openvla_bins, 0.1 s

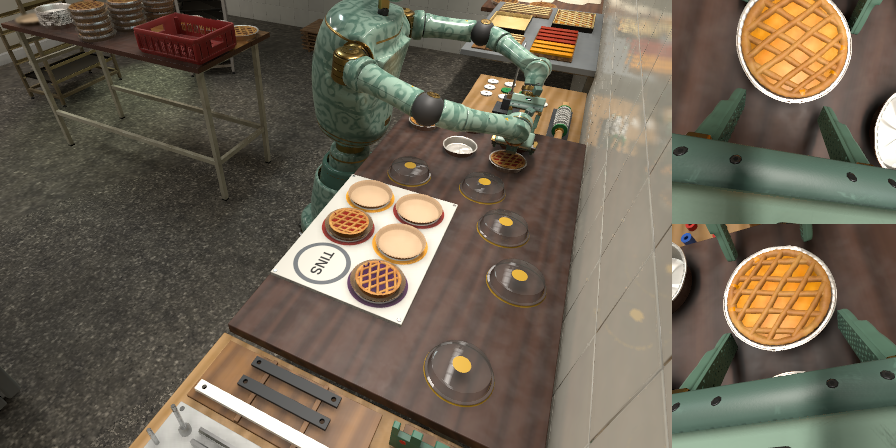R 609 -264 1475, 33 11 94, 89 29 -34, 110. L 660 -339 1546, -22 95 24, -90 -29 33, 79. Base. Camera 790, 0 -75 -66

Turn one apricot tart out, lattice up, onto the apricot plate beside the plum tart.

129 127 130 128 128 128 255 126 131 128 128 128 128 184 128 128 128
